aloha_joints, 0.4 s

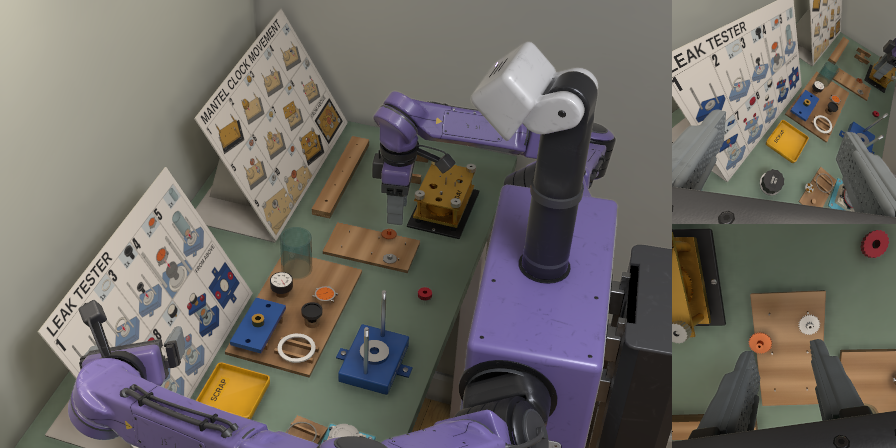R joints 140 117 44 128 27 130 147, 333 -440 109, 0 0 -100, -6 100 0, 44. L joints 146 50 29 91 22 -66 124, 563 193 343, 19 -85 -50, -94 -31 16, 94. Torso joints 786. Base. Camera 51 1129 1461, 19 -73 -66, -97 -24 0
[2.540, 0.869, 0.505, 1.597, 0.391, -1.148, 2.171, 1.00, 2.444, 2.048, 0.769, 2.239, 0.471, 2.267, 2.574, 0.47, 0.786, 0.000, 0.000, 0.000]

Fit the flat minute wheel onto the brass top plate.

[2.540, 0.869, 0.505, 1.596, 0.391, -1.148, 2.171, 1.00, 2.482, 1.993, 0.618, 2.265, 0.528, 2.127, 2.476, 0.47, 0.786, 0.000, 0.000, 0.000]
